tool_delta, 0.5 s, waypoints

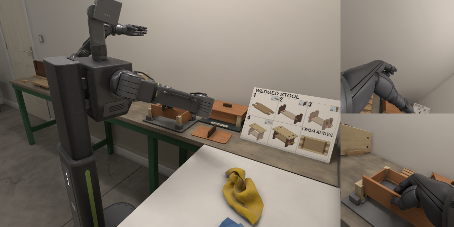R -34 510 1279, -29 91 29, 49 -12 86, 0, tips 14 32 104, 20 46 106, 5 44 104, -8 34 51, -17 33 47. L -172 54 1406, 89 9 -44, -44 -1 -90, 81, tips 13 10 103, 18 -89 104, 3 -89 105, -11 -90 102, -24 -88 86. Base. Camera 617, 0 39 92, 100 0 0

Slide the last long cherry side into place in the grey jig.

R495499509500500500499t505539473i494476487m498483489r499501497l500501497 L500500501500500500500 B500500500
